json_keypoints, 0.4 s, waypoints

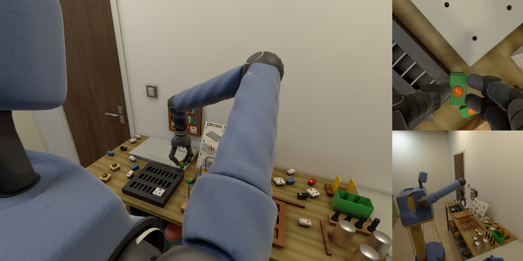R 749 136 99, -1 0 -100, 70 -71 0, 18, tips 0 -20 176, 15 20 178, -15 21 177. Base. Camera -19 -268 738, 82 34 -45, 39 -92 2
{"arm": {"points": [750.4, 135.7, 219.4, 736.1, 149.0, 99.5, 762.7, 122.0, 99.3], "thumb": [0.0, -20.1, 176.0], "index": [15.2, 20.0, 177.7], "middle": [-15.2, 20.6, 177.4]}, "base": [0.0, 0.0, 0.000]}

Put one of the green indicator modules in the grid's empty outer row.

{"arm": {"points": [709.6, 195.0, 222.5, 704.4, 206.3, 102.6, 711.5, 184.1, 102.5], "thumb": [0.0, -4.6, 169.5], "index": [15.2, 7.3, 173.0], "middle": [-15.2, 8.7, 173.1]}, "base": [0.0, -0.1, 0.000]}
